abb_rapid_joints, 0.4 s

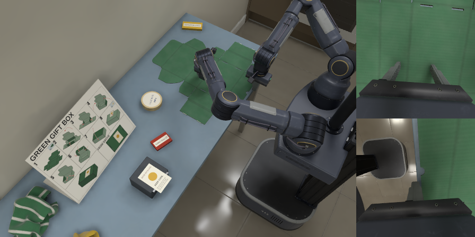R joints 10 57 49 116 -71 63 -5, 364 -34 15, 0 0 -100, 100 0 0, 0. L joints 17 72 54 69 -62 69 -49, 590 50 17, 0 -27 -96, -100 0 0, 80. Torso joints 516. Base. Camera 138 986 1284, 30 -44 -85, -83 -56 0
T_ROB_R: MoveAbsJ [10.0,57.4,48.7,115.5,-71.0,62.8,-5.0], vmax, fine, tool0;
T_ROB_R: g_MoveTo 0.0;
T_ROB_L: MoveAbsJ [16.7,72.5,54.2,68.8,-61.9,68.6,-49.1], vmax, fine, tool0;
T_ROB_L: g_MoveTo 79.6;
Set_torso [516.3];
Set_base [0.0,0.0,0.0];

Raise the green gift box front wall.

T_ROB_R: MoveAbsJ [9.9,58.5,47.6,113.7,-71.6,62.6,-6.4], vmax, fine, tool0;
T_ROB_R: g_MoveTo 0.3;
T_ROB_L: MoveAbsJ [16.8,73.4,53.5,68.6,-62.5,67.8,-49.2], vmax, fine, tool0;
T_ROB_L: g_MoveTo 80.0;
Set_torso [514.9];
